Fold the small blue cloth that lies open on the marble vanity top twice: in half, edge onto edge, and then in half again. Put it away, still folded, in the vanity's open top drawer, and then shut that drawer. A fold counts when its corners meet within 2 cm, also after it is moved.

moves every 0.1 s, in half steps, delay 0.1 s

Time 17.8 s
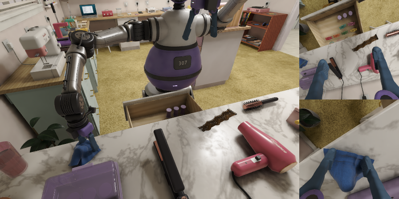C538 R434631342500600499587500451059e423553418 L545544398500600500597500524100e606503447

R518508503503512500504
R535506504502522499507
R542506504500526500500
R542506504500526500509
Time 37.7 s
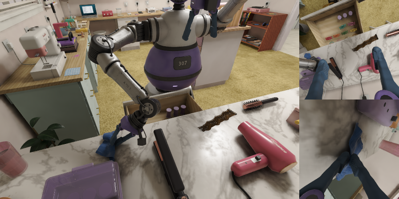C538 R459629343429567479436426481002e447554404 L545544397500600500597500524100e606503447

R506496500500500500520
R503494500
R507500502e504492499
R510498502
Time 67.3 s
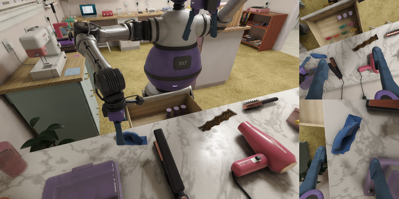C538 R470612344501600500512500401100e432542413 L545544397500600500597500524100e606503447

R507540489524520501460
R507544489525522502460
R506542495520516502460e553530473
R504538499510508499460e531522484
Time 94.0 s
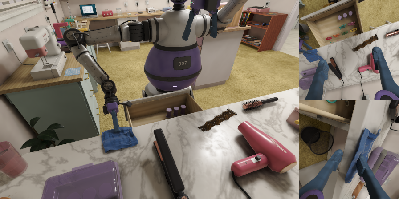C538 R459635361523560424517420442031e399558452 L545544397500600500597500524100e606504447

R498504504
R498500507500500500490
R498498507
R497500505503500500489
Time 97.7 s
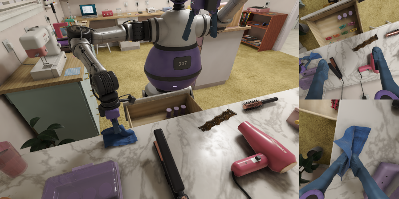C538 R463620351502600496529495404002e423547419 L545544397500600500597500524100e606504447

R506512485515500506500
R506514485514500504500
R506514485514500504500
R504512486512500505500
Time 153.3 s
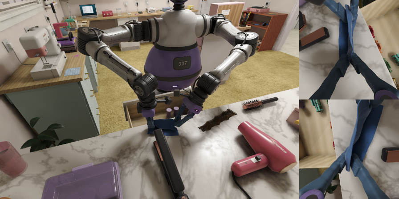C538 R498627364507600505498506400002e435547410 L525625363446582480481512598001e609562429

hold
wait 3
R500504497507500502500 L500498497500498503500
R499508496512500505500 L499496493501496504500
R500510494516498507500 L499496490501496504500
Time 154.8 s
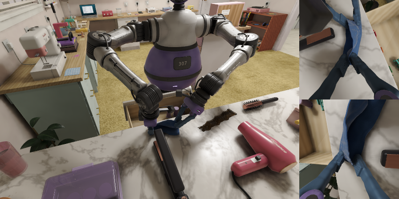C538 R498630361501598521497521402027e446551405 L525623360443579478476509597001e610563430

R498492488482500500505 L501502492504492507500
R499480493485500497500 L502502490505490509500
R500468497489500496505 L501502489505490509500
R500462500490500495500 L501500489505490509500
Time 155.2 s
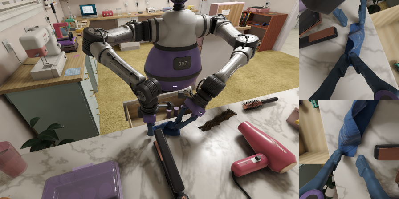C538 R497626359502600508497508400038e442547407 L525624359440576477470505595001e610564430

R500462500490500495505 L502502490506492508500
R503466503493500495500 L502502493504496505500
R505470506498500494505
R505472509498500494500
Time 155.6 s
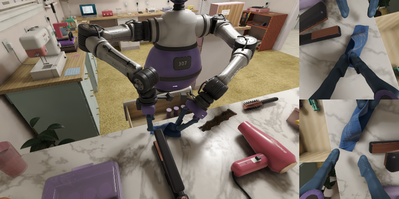C538 R498618359506600502497502400048e437544409 L525624357437574477465500594001e610567430

R505474509498500494500
R504484505
R501496502
hold
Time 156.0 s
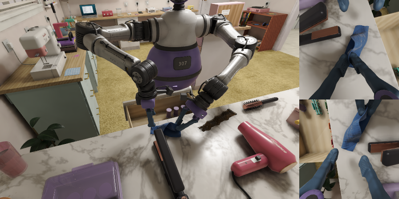C538 R499614360509600501498501400050e434542411 L525624357437574477465500594001e610567430

hold
R513498500500492503506e513490494 L502494509490500498500
R527498501500484506516e528486487 L505490519481500496500
R540494501496476508500 L513484531471502496500
R540494501498474510500e523496491 L513482537466504494500e544424505
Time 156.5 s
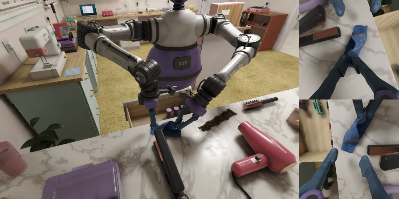C538 R502614361507600501503501400060e437541410 L526623359439574471465508593001e614563430

R527496501500484506500e528496487 L508488528479504497500e510420502
R508500501500494503500 L502498512e484438500
L500502500500500500500e473454499
Le472460500
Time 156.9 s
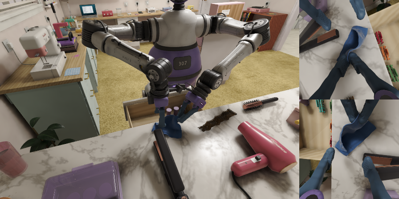C538 R507613361502600501516501401066e443540407 L527620364440569461467523592001e618548431

R500500500 L500500500e474468501
Le479472502
Le481476503
L500500500499500498500e484480503
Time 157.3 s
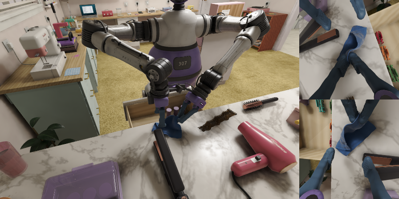C538 R507613361502600501516500401066e443540407 L527620364439569461468523592001e613541431

Le483484501
L500500500e484484503
Le487486503
Le486488502
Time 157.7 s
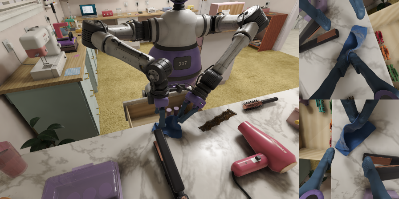C538 R507613361502600501516500401066e443540407 L527620364440569461468524592001e609537431

Le484486503
hold
Le486490502
L502500499
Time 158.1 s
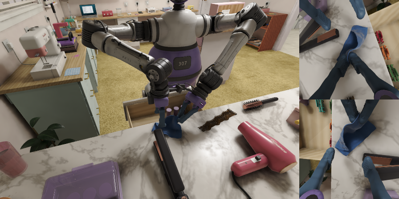C538 R507613361502600501516500401066e443540407 L527620364440569461468524592001e606535432

Le483490501
hold
L500500500e483488504
Le481486505
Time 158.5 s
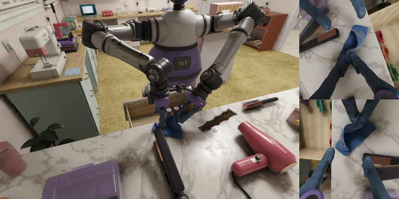C538 R507613361502600501516500401066e443540407 L527620364440569461468524592001e603532432

R504498499500498500504 L501500510493500498500
R513498500500492503500 L508500528476500494500
R518498500498490504500 L511500541464498491500
L510500546460498489500e586552496
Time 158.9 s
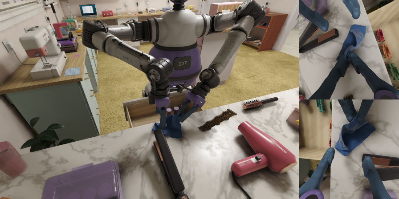C538 R508613361502600501519501402068e445540407 L528621367441567455469532589001e606532433

R503500500500498500500 L506504545461498488500e568558497
L507508539463496490500e541558496
R500500500 L505510537465496490500e523558496
L504516541468498490500e510554497
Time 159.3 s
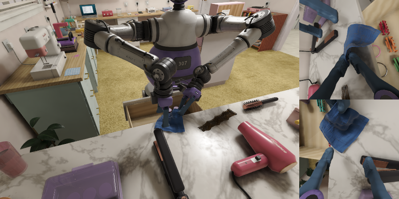C538 R510613361501600500521500402070e446539406 L530622377448554434471562573001e622546432

L502520540473498489500e499544496
L502516530479498491500e492534496
L501512520486500493500
L501508510493500498500
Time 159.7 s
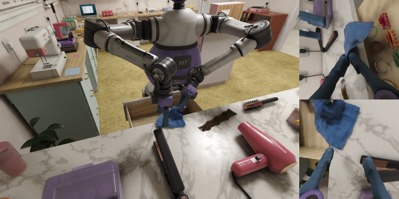C538 R510612361501600500521500402070e446539406 L531625384453545424475575561001e621552431

hold
hold
hold
hold
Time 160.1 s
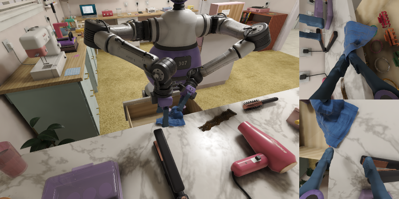C538 R510613361501600500521500402070e446539406 L531626386453543423475577558001e621554431

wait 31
R501502502500500500482
R503514513500508500500
R505528525500518500460
R507542539500526500460
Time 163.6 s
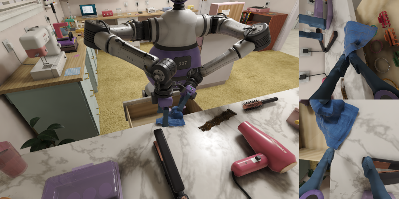C538 R510615363501600500517500401058e446540406 L531626386453543423475577559001e621554431

R510550546500532500461
R508544538500528500500
R505532525500520500500
R502528514e506502498
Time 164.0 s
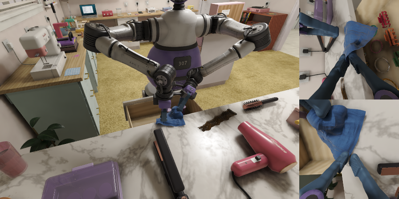C538 R512624371501600500496500400003e444542406 L531626386453543423475577559001e621554431

R501530507e507506496
R503530503
R500528500
R501516486500494500500
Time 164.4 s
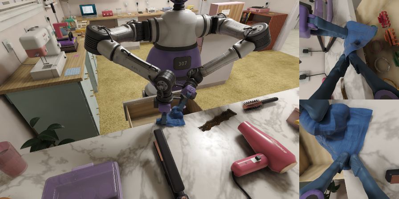C538 R512631373500600500494500400003e445544405 L531626386453543423475577559001e621554431

R503504476500488500500
R505502472500486500500
R507502471500484500500
R507502471500484500500 L500502497
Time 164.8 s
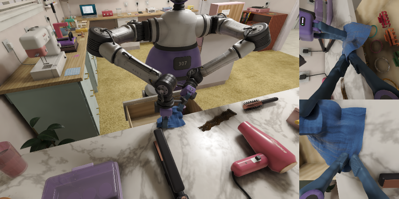C538 R513632367500600500503500400003e448546404 L531626386453543423475577559001e621554431

R504502471500484500500 L500502494
R504502471500484500500 L502502493
R504502471500486500500 L502502493
R507502471500486500500 L502502493
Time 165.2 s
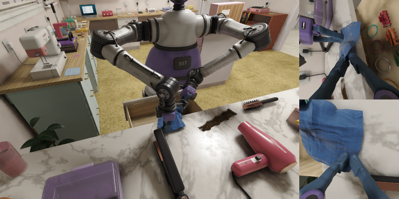C538 R514632361500600501515501401003e451548403 L531626384453543423475577559001e621554431

R507502471499484498500e520502493 L502502496
R504502471499484498500 L502504496
R502502472498486501500 L502504496
R503502482498492501500
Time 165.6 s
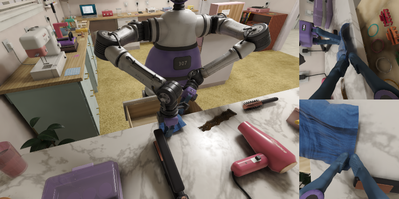C538 R516632354501600501527500404003e456550401 L531627383453543423475577559001e621555431

hold
hold
hold
R499502498
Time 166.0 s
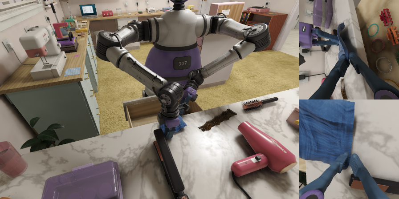C538 R516632354500600500528500404004e457550401 L531627383453543423475577559001e621555431

hold
hold
hold
hold
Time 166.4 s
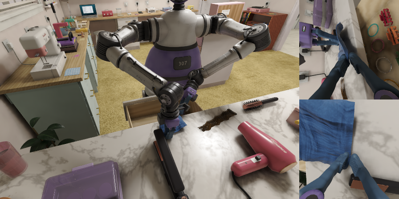C538 R516632353501600500528500404004e457550401 L531627383453543423475577559001e621555431

hold
hold
hold
hold
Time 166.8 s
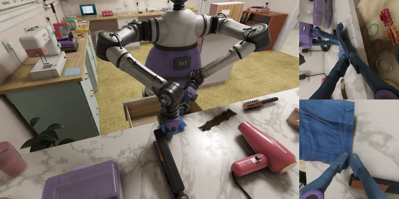C538 R516632353501600500528500404004e457550401 L531627383453543423475577559001e621555431

hold
hold
R497502503500508500500 L500502503
R495502507500516500500 L499506508
R495502510500518500500 L499508511
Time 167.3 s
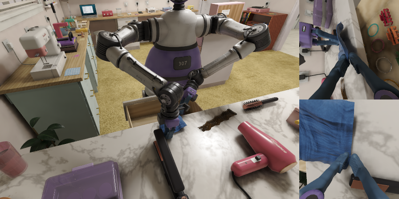C538 R516632354501600500526500403003e457550401 L531627383453543423475577559001e621555431

R493500511500516500500 L498508510
R494490508500508500500 L498508510
R494480505500496500500 L498506510
R489480509500488500500 L498504507
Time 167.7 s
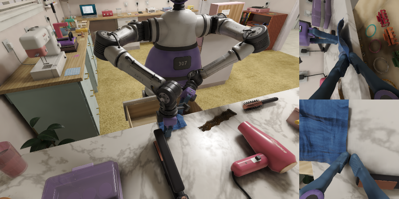C538 R514631356501600500516500401003e454549402 L531629385453544423475577559001e621556431

R482490513500486500500 L500506506
R480502514500486500500 L500506503
R483508511500488500500 L501506502
R490514506 L501506502
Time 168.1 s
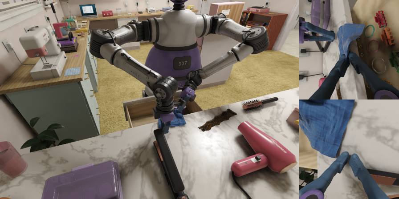C538 R511629358501600500526500403003e450548403 L531630387453543423475577559001e621558431

R497518503500498500511 L500506503
R500514506e506496498
R499504511501500502521e498494501
R498498513e493496504
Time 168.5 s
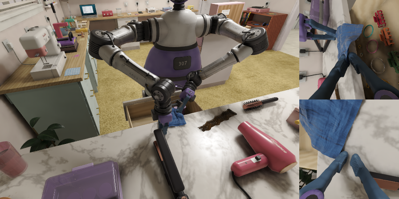C538 R510632359501600500528500404013e449548403 L531631387453544423475577559001e621558431

R493498511500500500511
R496498511
R499500511500500500511
R496500511
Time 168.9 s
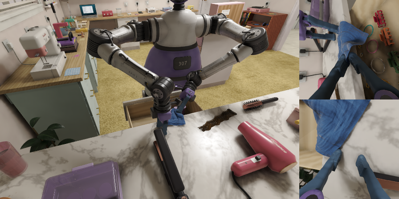C538 R509631362500600500528500404035e447547404 L531631387453543423475577559001e621558431

R493500511500500500512
R496500511
R499500511
hold
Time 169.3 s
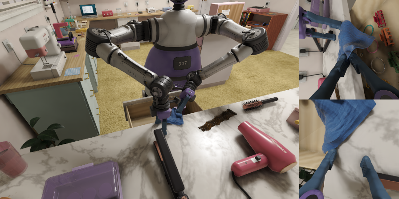C538 R508631364500600500528500404057e445547405 L531631387453543423475577559001e621558431

R498498501
R498484501
R503470500500500500484
R515478496
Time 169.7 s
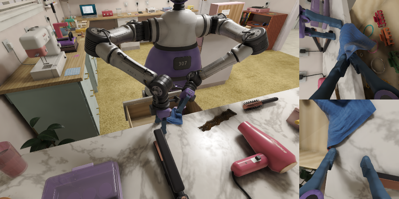C538 R508629365500600500528500404057e444546406 L531631387453543423475577559001e621558431

R529494491500500500460
R543504489502500499460
R548504488500500500468e548502483
R541508489e539502488
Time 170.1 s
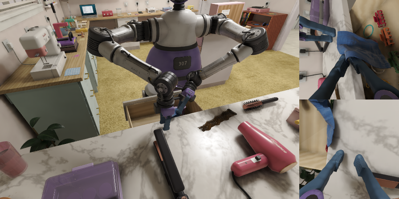C538 R514627364501600500528500404017e449546404 L531631387453543423475577559001e621558431

R529512491e529506491
R515520496e516512494
R504522499500500500511e504508499
R500512506
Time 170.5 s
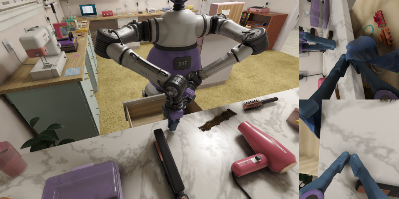C538 R520630362500600500528500404003e456548401 L531631387453543423475577559001e621558431

R499502511500500500522
R496498511
R492498509500500500512
R495498510
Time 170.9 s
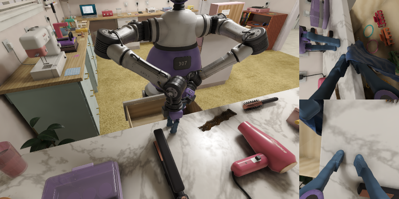C538 R520631364500600500528500404029e455547402 L531631387453543423475577559001e621558431

R499500511500500500511
R498500513
R495500512500500500511
R496500511
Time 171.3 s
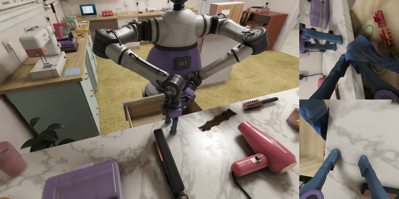C538 R519631366500600500528500404047e454547402 L531631387453543423475577559001e621558431

R499500511
hold
R498498501
R497484500
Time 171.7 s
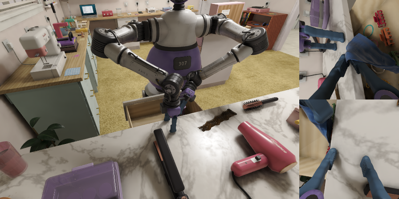C538 R519631368500600500528500404057e452547402 L531631387453543423475577559001e621558431

R498470501
R501476502
hold
hold
